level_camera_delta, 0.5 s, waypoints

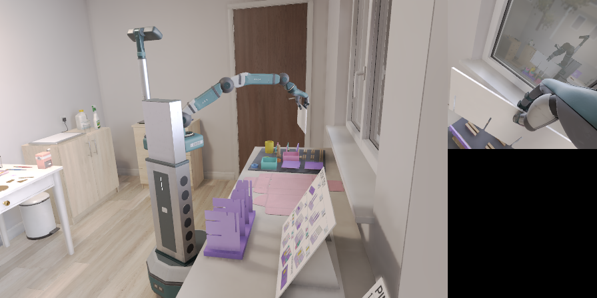R 494 324 2010, 9 98 19, 99 -7 -14, 0, tips 15 39 124, 22 52 125, 5 53 125. Base. Camera 669, -1 28 96, 100 5 0

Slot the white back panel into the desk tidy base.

R499500500500500500500t501516494i498489495m500495497 B348487598
